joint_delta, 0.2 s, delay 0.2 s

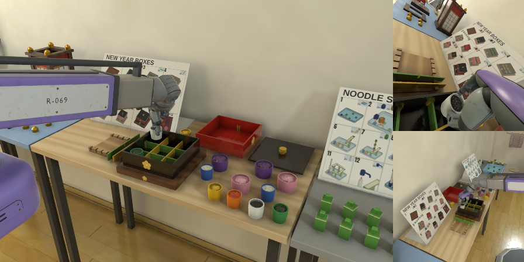R joints 8 76 109 42 -56 -74, 695 24 98, 7 7 -99, 67 73 10, 17, tips 15 20 122, 15 72 123, 7 33 72, -8 29 66, -17 31 58. Torso joints 691. Base. Camera -168 -598 619, 79 42 -45, 47 -88 0

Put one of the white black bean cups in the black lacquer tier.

R498472508504521484485t500509499i501491499m500500501r500500498l501500501 B500500500
